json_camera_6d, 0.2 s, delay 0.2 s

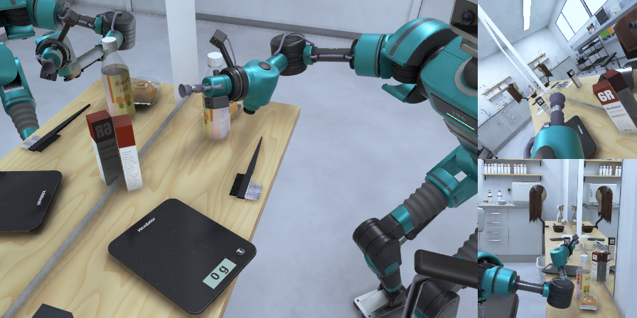R -102 -122 758, -79 21 -58, -61 -13 78, 40. Camera 605, 1 -78 -62
{"arm": {"position": [-0.102, -0.122, 0.758], "rotation": [-0.092, -0.969, -0.231, -0.610, -0.129, 0.782], "gripper": 0.040}}

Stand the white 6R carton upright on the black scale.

{"arm": {"position": [-0.142, -0.082, 0.814], "rotation": [-0.107, -0.971, -0.214, -0.342, -0.167, 0.925], "gripper": 0.040}}
